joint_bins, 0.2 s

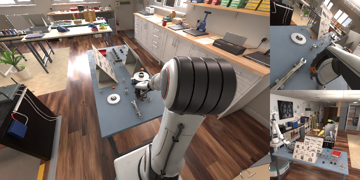R joints 28 3 132 50 32 -99, 517 -128 39, 0 -1 -100, 97 23 0, 17, tips 21 46 176, 33 85 178, 9 84 177, -15 60 80, -31 60 72. Torso joints 460. Base. Head -22 45. Camera 16 125 689, 66 -27 -71, -37 -93 0

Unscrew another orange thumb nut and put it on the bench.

128 133 130 140 125 116 3 128 128 128 128 128 128 128 128 128 128 128 128 128 128 128 128 128 128 128 128 128
